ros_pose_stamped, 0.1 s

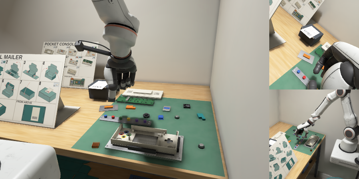R 561 -75 917, -4 13 -99, 97 23 -1, 9, tips 25 45 155, 25 88 157, 9 62 105, -14 57 94, -30 56 85. Base. Camera -42 -303 1199, 91 21 -36, 21 -98 -4
pose: {position: {x: 0.5610, y: -0.0753, z: 0.9170}, orientation: {x: -0.618, y: -0.783, z: -0.038, w: 0.054}}
gripper: {position: 0.0087}
thumb: {thumb_x: 0.0247, thumb_y: 0.0448, thumb_z: 0.1547}
index: {index_x: 0.0248, index_y: 0.0880, index_z: 0.1567}
middle: {middle_x: 0.0088, middle_y: 0.0617, middle_z: 0.1051}
ring: {ring_x: -0.0139, ring_y: 0.0572, ring_z: 0.0938}
little: {little_x: -0.0305, little_y: 0.0556, little_z: 0.0849}
base: {forward: 0.0000, left: 0.0000, turn_left: 0.000}

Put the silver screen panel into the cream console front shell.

pose: {position: {x: 0.6090, y: -0.0511, z: 0.8994}, orientation: {x: -0.611, y: -0.788, z: -0.049, w: 0.052}}
gripper: {position: 0.0091}
thumb: {thumb_x: 0.0245, thumb_y: 0.0447, thumb_z: 0.1543}
index: {index_x: 0.0249, index_y: 0.0875, index_z: 0.1564}
middle: {middle_x: 0.0087, middle_y: 0.0621, middle_z: 0.1051}
ring: {ring_x: -0.0143, ring_y: 0.0571, ring_z: 0.0939}
little: {little_x: -0.0301, little_y: 0.0557, little_z: 0.0845}
